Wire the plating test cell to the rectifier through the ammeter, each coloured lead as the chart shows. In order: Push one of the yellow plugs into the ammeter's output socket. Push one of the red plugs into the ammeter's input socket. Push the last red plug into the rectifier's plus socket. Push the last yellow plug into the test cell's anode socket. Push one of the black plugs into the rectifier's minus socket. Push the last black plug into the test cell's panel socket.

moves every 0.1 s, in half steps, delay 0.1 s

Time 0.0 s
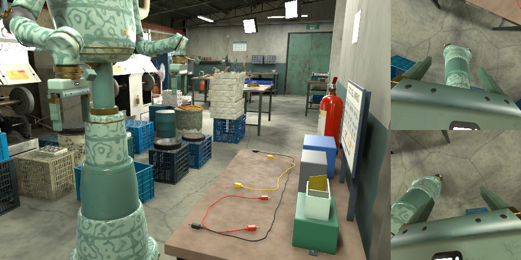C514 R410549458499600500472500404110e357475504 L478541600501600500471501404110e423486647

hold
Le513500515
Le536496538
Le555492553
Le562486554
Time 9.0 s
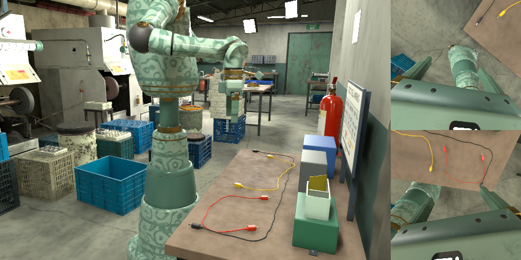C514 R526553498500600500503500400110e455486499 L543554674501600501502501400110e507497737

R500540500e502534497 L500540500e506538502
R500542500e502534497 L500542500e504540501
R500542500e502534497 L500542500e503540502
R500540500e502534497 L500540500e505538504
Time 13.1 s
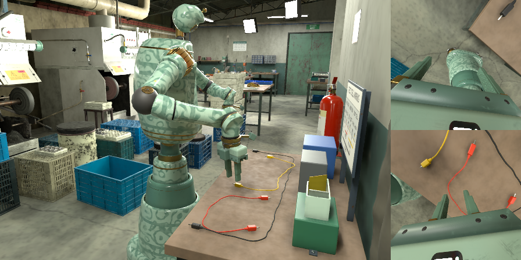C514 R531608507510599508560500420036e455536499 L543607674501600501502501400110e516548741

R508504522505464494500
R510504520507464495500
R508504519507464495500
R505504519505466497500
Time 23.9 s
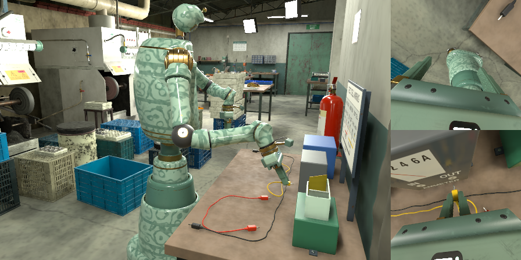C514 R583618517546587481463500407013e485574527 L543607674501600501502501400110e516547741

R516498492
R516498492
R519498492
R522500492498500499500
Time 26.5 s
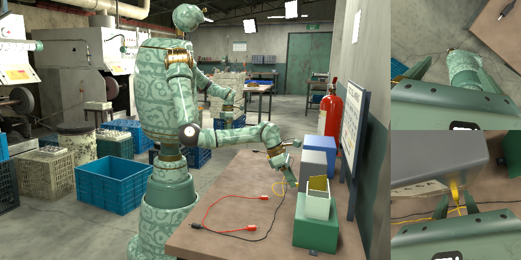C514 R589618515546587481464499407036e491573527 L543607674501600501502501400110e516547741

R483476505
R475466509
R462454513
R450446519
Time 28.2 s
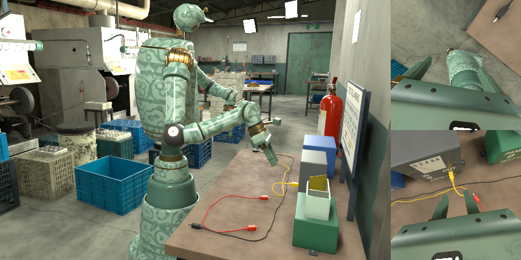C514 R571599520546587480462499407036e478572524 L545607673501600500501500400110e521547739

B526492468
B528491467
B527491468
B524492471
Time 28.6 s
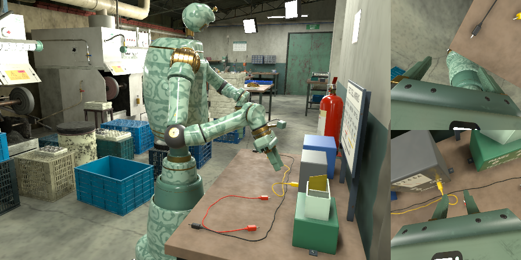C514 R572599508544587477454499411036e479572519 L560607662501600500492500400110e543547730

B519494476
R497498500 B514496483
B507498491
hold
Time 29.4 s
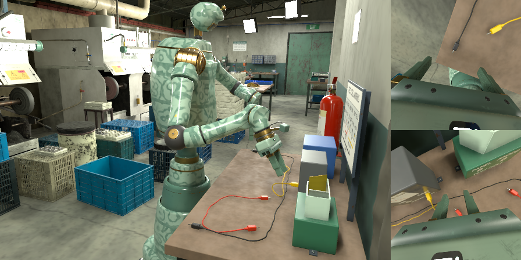C514 R571599495542587473446499416036e480572516 L573607650501600500483501401110e559547721

R495504503500496500500
R491508508500490500500
R486516512500484500500
R479524517500476500500
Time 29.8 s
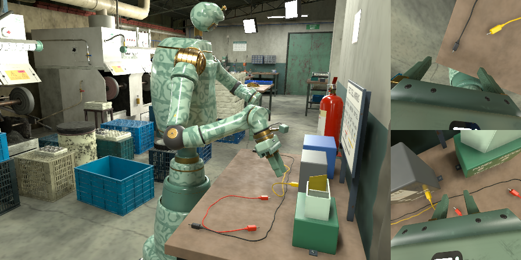C514 R570600496542587474449499414036e478572516 L573607650501600500483501401110e559547721

R474530523500470500500
R470534525501464498500
R469536527501464498500
R469536527502464501500
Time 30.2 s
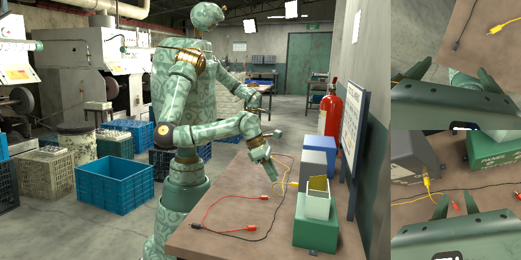C514 R566605500546587482466499406036e468569514 L573607650501600500483500401110e559547721

R471532523502468501500
R476528521500472500500
R482520514500480500500
R488512509500486500500
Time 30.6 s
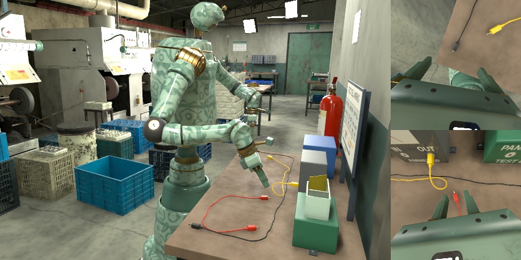C514 R559614506549587496493500400036e460564513 L573607650501600500483501401110e559547721

R495506503
hold
hold
hold
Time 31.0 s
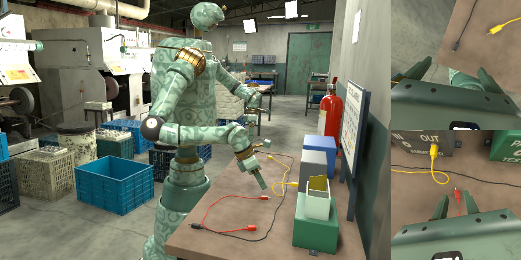C514 R558615507549587499499500400036e459563512 L573607650501600500483501401110e559547721

hold
R502506501502500501500
R503516502
R504530501500498500500
R506542502500498500500e510518516
R504542501e512518517
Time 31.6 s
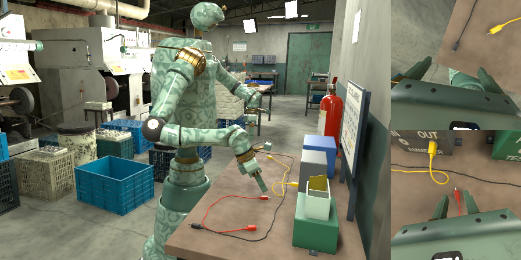C514 R559619507549587500500500400036e460564513 L573607650501600500483501401110e560547721

R502536501e509514515
R500526500e505508509
R500516500e503504505
Re502502501
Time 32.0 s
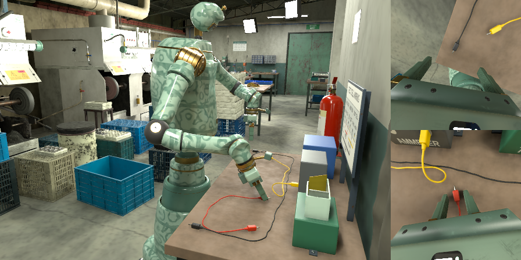C514 R559626507549587500500500400036e462567516 L573607650501600500483501401110e560547721

hold
R497500500500500500464
hold
hold
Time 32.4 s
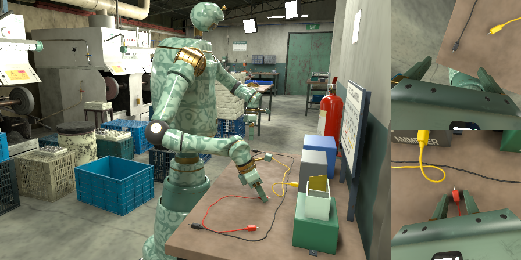C514 R559628507549587500500500400033e462567516 L573607650501600500483501401110e560547721

R500500500
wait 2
R500492500
R502482501
R506466505500504500500
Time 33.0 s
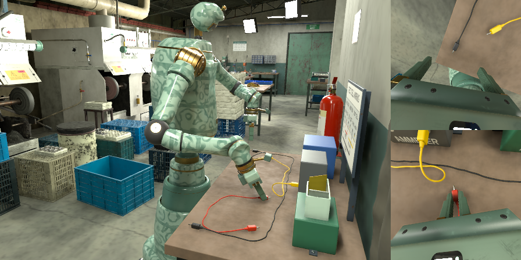C514 R559627507549587500500500400013e462567516 L573607650501600500483501401110e560547721

R513450513500508500500
R525438527500512500500
R536434541500516500500e538526517
R549444554499520502500
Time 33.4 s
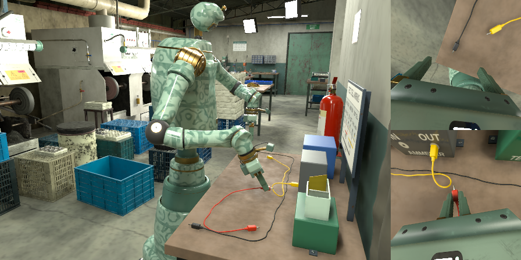C514 R562617510549587498494500400013e463568515 L573607650501600500483501401110e560547721

R557458563500520500500
R561480568500520500500
R561502568500520500500
R558526566500518500500
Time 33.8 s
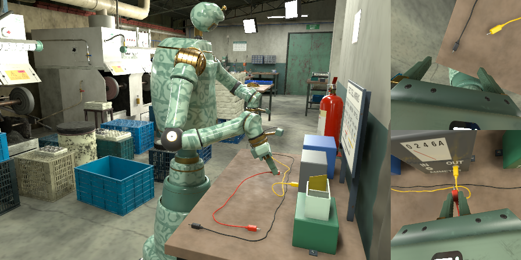C514 R574609523547587490480500402013e478577524 L573607650501600500483501401110e560547721

R555540563500516500500
R546540551501514498500
R534530537500512500500
R520520520
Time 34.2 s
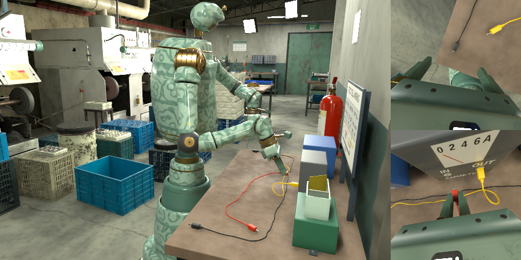C514 R585615535546588484468500405013e491582537 L573607650501600500483501401110e560547721

R511508509
R502502501501500498500
R498500499
R498500499
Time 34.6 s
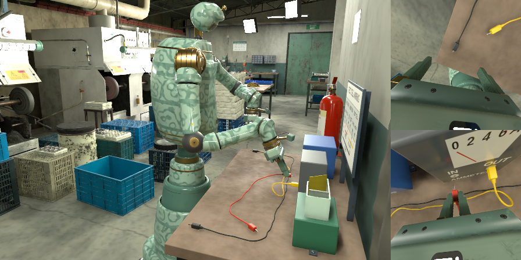C514 R589618538545588483465500406013e494583540 L573607650501600500483501401110e560547721

hold
R500500500
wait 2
R502498497498502499500
R508498493
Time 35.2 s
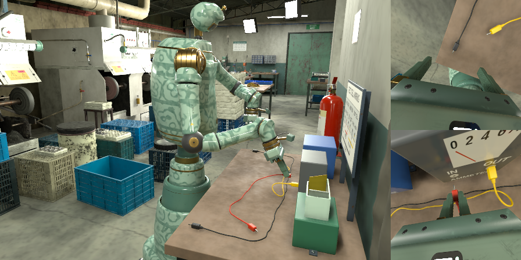C514 R589619538545587483464500407013e494583540 L573607650501600500483501401110e560547721

R513500490
R515498487
R516498490
R513500493
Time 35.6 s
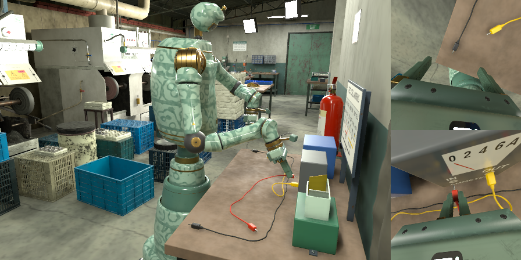C514 R592618536546587482464500407013e496583539 L573607650501600500483501401110e560547721

R515498494
R519498492498502499500
R522500492
R523500490500500497500
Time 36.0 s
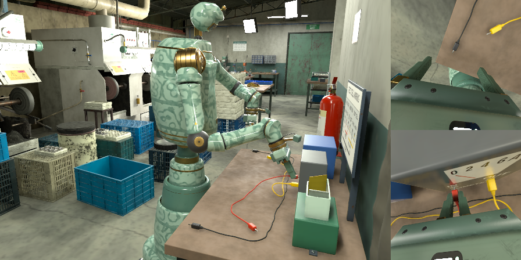C514 R595619535545587481463499407013e499582539 L573607650501600500483501401110e560547721

R526500490
R527500488498500496500
R524500489
R526500490
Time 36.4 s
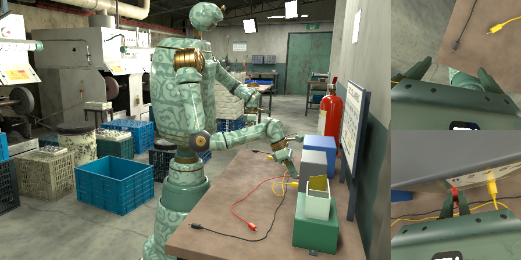C514 R596619534545588482464499407013e501582538 L572607650501600500483500401110e560547721

hold
hold
R519500492
R511500496
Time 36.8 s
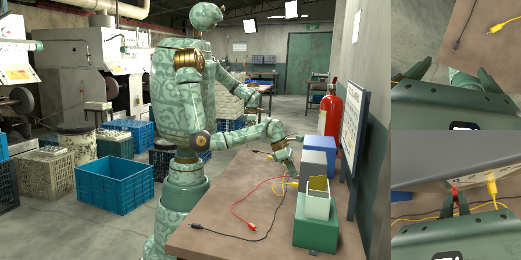C514 R596619534544588481464499407013e502582539 L572607650501600500483500401110e560548721

R504500498
R499498502500500497500
R499498502
R499498502
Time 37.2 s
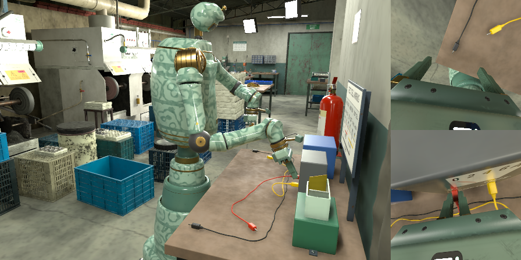C514 R596619534545587481464499407013e501582539 L573607650501600500483501401110e560548721

hold
hold
R499498502501500498523
hold
hold
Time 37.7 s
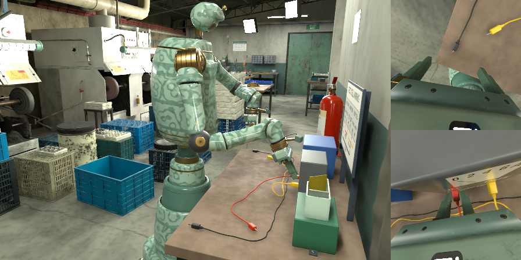C514 R596618534546587482464500407036e500582539 L573607650501600500483501401110e560547721

R498500499
hold
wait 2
R496494502
R492488504
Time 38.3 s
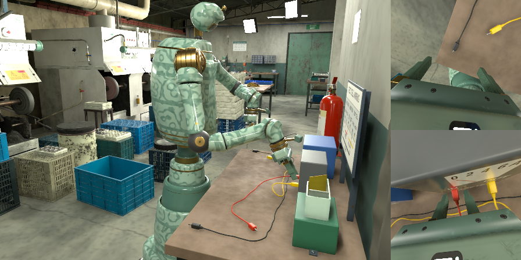C514 R596618534546587482464500407036e500582538 L573607650501600500483501401110e560547721

R484478500500502500500
R477468494498504499500
R468464480500508500500
R458462462500512500500
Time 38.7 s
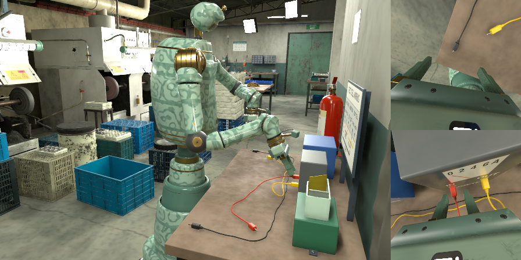C514 R592613534546587480462499408036e498583539 L573607650501600500483500401110e560547721

R452462442499516502500e470498487
R447464425499520502500
R444466416500524500500
R444466413500524500500
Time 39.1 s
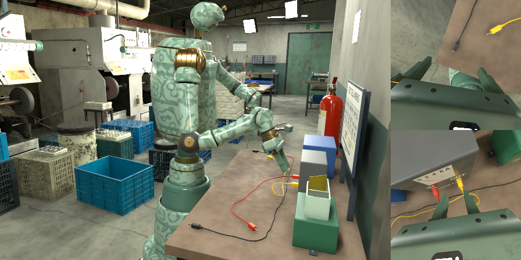C514 R581605520543587475450499413036e491582537 L573607650501600500483500401110e559547721

R443468414500524500500
R443472414499524502500
R443482414499524502500
R444496416500524500500e469490478
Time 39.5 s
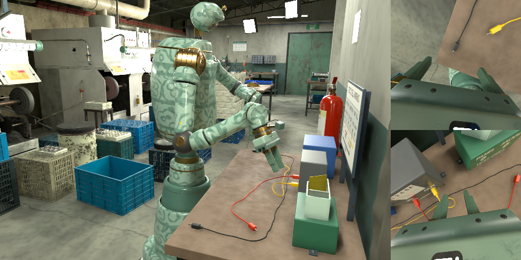C514 R569598502538587468436499424036e485582535 L573607650501600500483500401110e559547721

R446512417500524500500e462488478
R443526417499524502500
R443536417499524502500
R443538417500524500500
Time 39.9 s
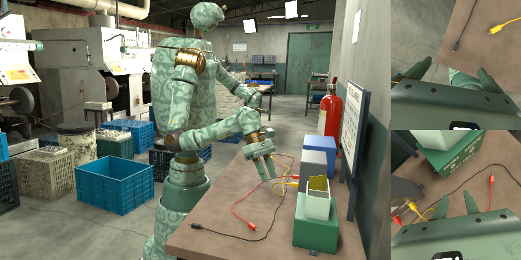C514 R557602484531587462423499436036e477579531 L573607650501600500483500401110e559547721

R445540418498524499500
R445540418498524499500
R450536428500522500500
R457530438499518502500
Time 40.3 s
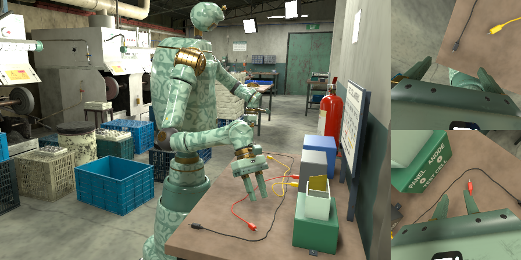C514 R544611466524587457413500451036e471577528 L573607650501600500483500401110e559547721

R469520458499512502500
R480512474500508500500
R490506487
hold
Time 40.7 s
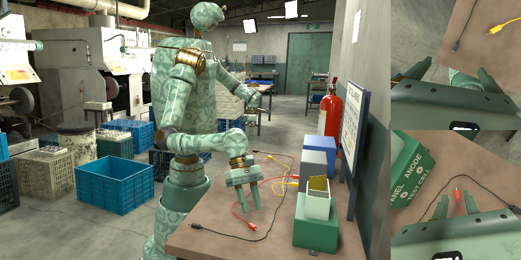C514 R538615458520587455409500458036e470576526 L573607650501600500483501401110e559547721

hold
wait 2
R502506501
R502518501
R503532500498502499500
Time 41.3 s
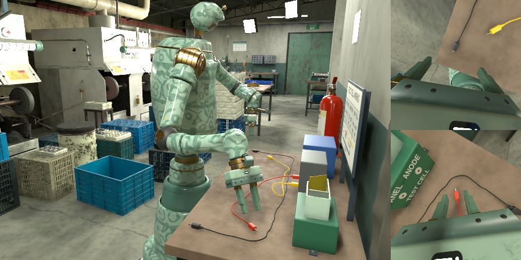C514 R538615458520587455409499458036e470576526 L573607650501600500483501401110e559547721

R503540500
R501540498500502500500
R501536498
R500526500
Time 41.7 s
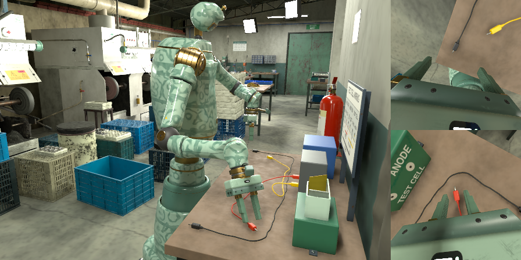C514 R539623458520587454409499459036e471576527 L573607650501600500483501401110e559547721

R500516500
hold
hold
hold
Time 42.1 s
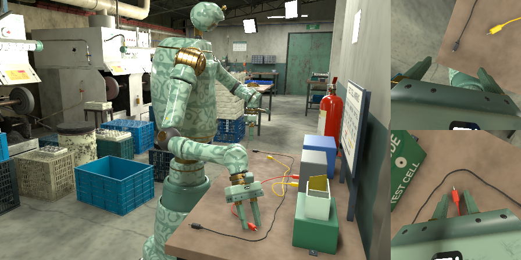C514 R539628458520587454409499460036e471577527 L573607650501600500483501401110e559547721

R499498502500500500464
hold
R500500500
hold
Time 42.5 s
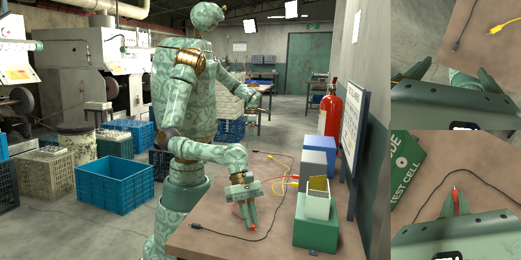C514 R539627458520587454409499460013e471577527 L573607650501600500483501401110e559547721

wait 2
R500492500
R502484501500498500500
R504470508500496500500e489496494
R508458519500494500500
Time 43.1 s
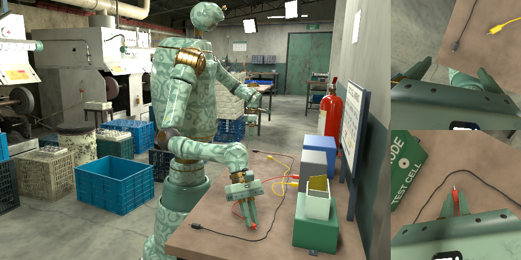C514 R539626458520587454409499459013e471577527 L573607650501600500483501401110e559547721

R519452538500490500500
R528456558500486500500
R539466576500486500500
R545476589500484500500
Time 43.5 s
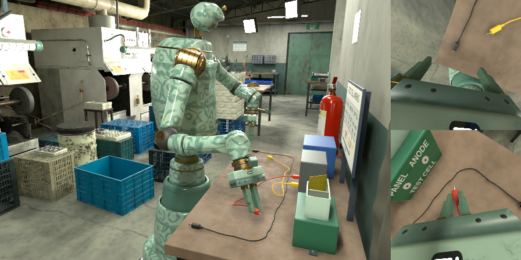C514 R543616466523587456412499452013e470577529 L573607650501600500483501401110e560547721

R548478594500484500500
R550482595502484501500
R552486596503484500500e524514531
R549492597500484500500
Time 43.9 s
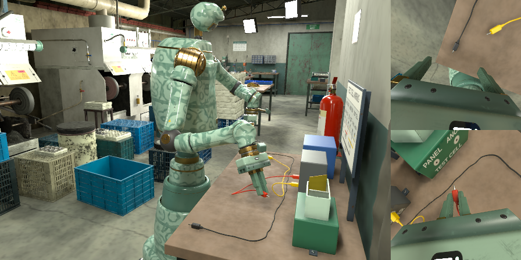C514 R554612485528587459418499443013e474581536 L573607650501600500483501401110e560547721

R549496597500482500500
R549498597500482500500
R550498598501484498500
R549500597501484498500e530508533
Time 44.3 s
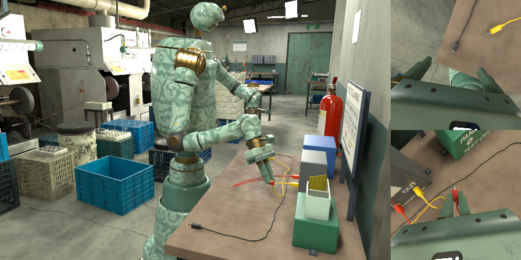C514 R565611506533587462426499433013e480583544 L573607650501600500483501401110e560547721

R549500597502484501500e532506530
R549500597502484501500
R549498597500484500500
R547500598501484498500
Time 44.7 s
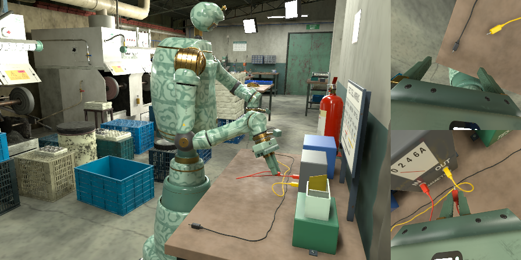C514 R576611527537587467434499425013e487585552 L573607650501600500483501401110e560547721

R547502598501482498500e537500531
R549502597500482500500e539498528
R548506594500484500500e542496528
R547510598503484500500e542494528
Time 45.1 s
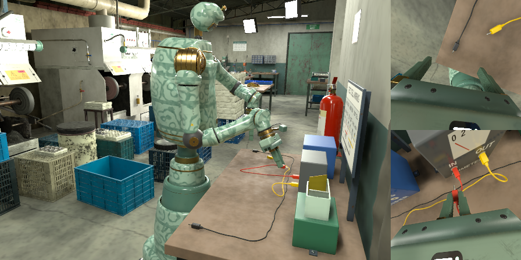C514 R586611548541587471444499417013e495585559 L573607650501600500483501401110e560547721

R546514597503484500500
R546518594500484500500
R545520591500484500500e552488502
R543518587501484498500e552488495
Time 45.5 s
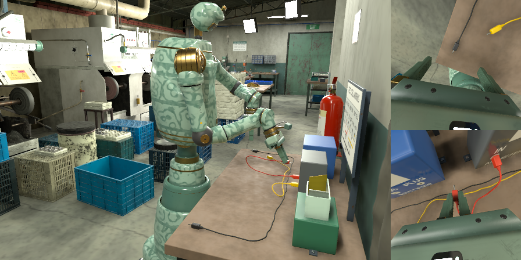C514 R597615569543587477454499411013e505583566 L573607650501600500483501401110e560547721

R537516570503486500500
R529512551503490500500
R518506529
R509502512500498500500
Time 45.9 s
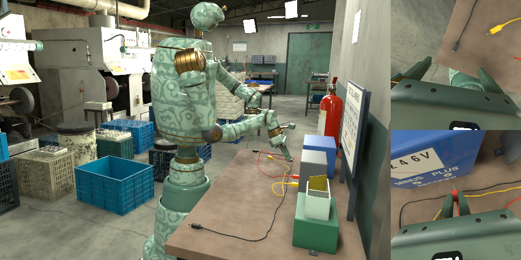C514 R606618584545587481463499407013e515580567 L573607650501600500483501401110e560547721

hold
R500500500
hold
hold
hold
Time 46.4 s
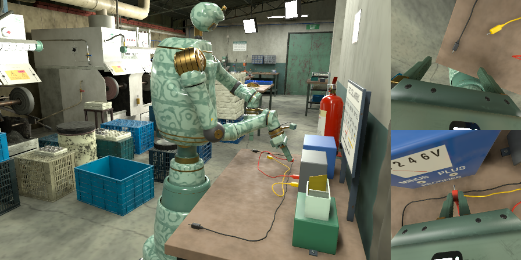C514 R607618585546587482464499407013e516580568 L573607650501600500483501401110e560547721

hold
hold
R498498499
hold
hold
R498500499
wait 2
R505498497
R509498495
R515500491
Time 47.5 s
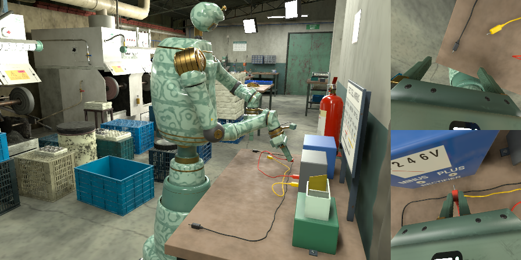C514 R607619585546587482464499407013e516580567 L573607650501600500483501401110e560547721

R517500488501500498500
R519498489
R516498492
R516498492
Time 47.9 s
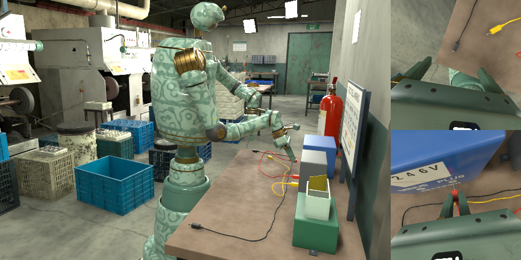C514 R610619583546587482464500407013e519579566 L573607650501600500483501401110e560547721

R519498492
R520498490
R524500489500500497500
R527500488
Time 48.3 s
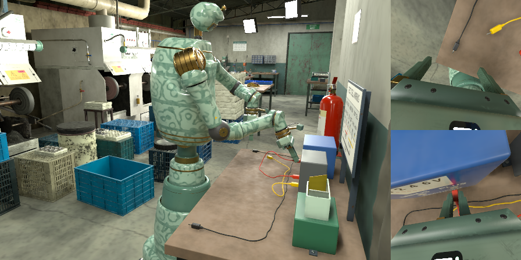C514 R614618582545587482464500407013e522577566 L573607650501600500483500401110e559547721

R528500487
R524500489
R524500489498502493500
hold
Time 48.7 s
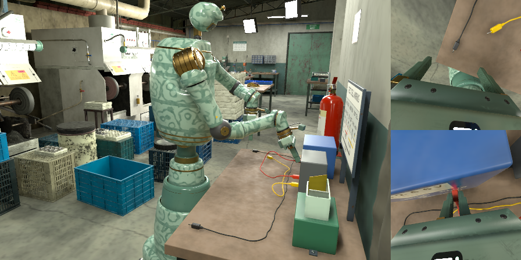C514 R615618581545588483464500407013e524577566 L572607650501600500483500401110e559547721

hold
R517500491499500494500
R511500493
R502500497498500496500e497502490
R498500499
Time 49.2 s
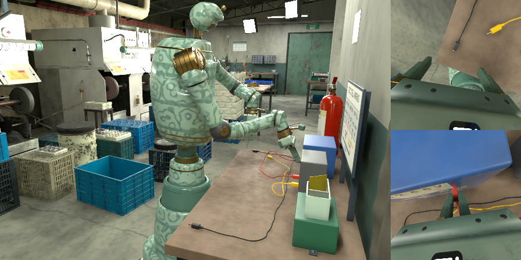C514 R615619581545587483464500407013e523577566 L573607650501600500483500401110e560547721

R497500500498500499500
hold
hold
R497498500500500500523
